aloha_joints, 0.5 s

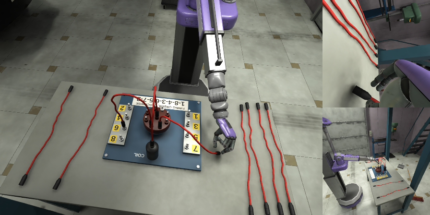R joints -9 70 159 -150 12 101, 821 137 45, 58 -28 -76, 60 78 18, 26, tips 15 27 122, 23 68 123, 6 68 123, -9 32 78, -18 32 70. Torso joints 715. Base. Camera 1184 -96 823, -57 -5 -82, -12 99 2
[-0.163, 1.228, 0.159, -2.621, 0.216, 1.765, 0.28, 0.015, 0.027, 0.122, 0.023, 0.068, 0.123, 0.006, 0.068, 0.123, -0.009, 0.032, 0.078, -0.018, 0.032, 0.070, 0.715, 0.000, 0.000, 0.000]

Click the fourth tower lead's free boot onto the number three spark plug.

[-0.158, 1.199, 0.176, -2.539, 0.176, 1.672, 0.29, 0.015, 0.027, 0.122, 0.023, 0.068, 0.123, 0.006, 0.068, 0.123, -0.009, 0.031, 0.079, -0.018, 0.032, 0.071, 0.715, 0.000, 0.000, 0.000]
